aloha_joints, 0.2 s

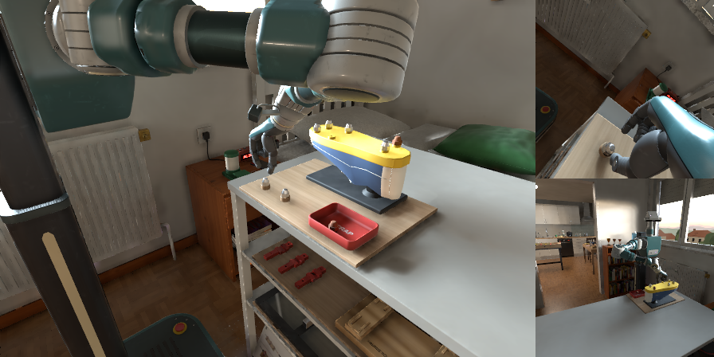R joints 84 63 -108 122 101 -42 -45, 372 -99 73, 0 1 -100, -3 100 1, 19, tips 15 24 124, 15 71 125, 6 43 74, -10 40 66, -22 39 60. Torso joints 684. Base. Camera -50 -673 397, 54 71 -45, 79 -61 -4
[1.471, 1.100, -1.885, 2.136, 1.771, -0.731, -0.780, 0.19, 0.015, 0.024, 0.124, 0.015, 0.071, 0.125, 0.006, 0.043, 0.074, -0.010, 0.040, 0.066, -0.022, 0.039, 0.060, 0.684, 0.000, 0.000, 0.000]

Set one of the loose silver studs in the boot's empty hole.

[1.428, 1.089, -1.897, 2.109, 1.735, -0.687, -0.771, 0.15, 0.015, 0.029, 0.123, 0.015, 0.067, 0.124, 0.006, 0.043, 0.074, -0.010, 0.040, 0.066, -0.021, 0.039, 0.059, 0.684, 0.000, 0.000, 0.000]
